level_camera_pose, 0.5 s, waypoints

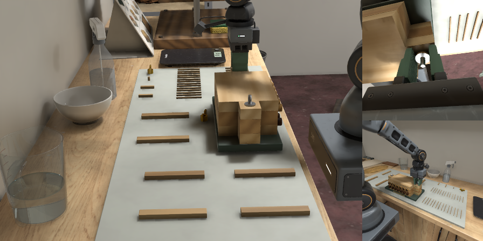R 133 427 1339, 0 100 0, 1 0 100, 23. Base. Camera 557, -1 40 92, 100 3 0
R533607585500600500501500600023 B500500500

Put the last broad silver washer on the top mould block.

R533607585500600500501500600034
